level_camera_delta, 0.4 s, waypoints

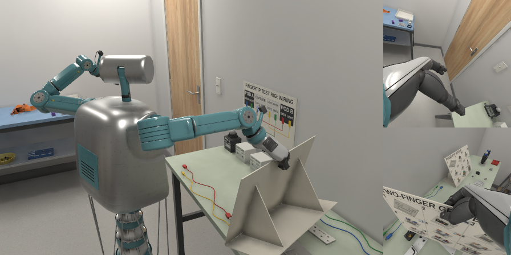R 278 502 979, 32 79 52, 61 25 -75, 0, tips 16 39 124, 22 50 125, 5 52 124. L -424 365 1790, 84 52 13, 34 -33 -88, 96, tips 15 12 123, 21 -106 124, 4 -106 125. Base. Camera 849, -2 35 94, 100 4 0

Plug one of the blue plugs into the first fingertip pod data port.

R475501488500526501501t503528486i496482491m500489494 L499500500500500500500 B500500500
